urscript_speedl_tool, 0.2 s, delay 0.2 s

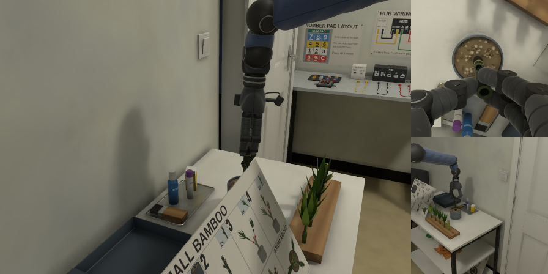R 117 411 901, -6 99 -8, -6 -8 -100, 1, tips 0 -13 175, 15 7 176, -15 15 178. Base. Camera 613, 0 39 92, 100 1 0

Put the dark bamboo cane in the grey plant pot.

speedl(in_tool([-0.004, -0.003, 0.016, 0.00, 0.00, 0.00]), a=5)
rq_move(255)
set_thumb([0.000, 0.000, 0.000])
set_index([0.000, 0.000, 0.000])
set_middle([0.000, 0.000, 0.000])
set_base([0.000, 0.000, 0.00])
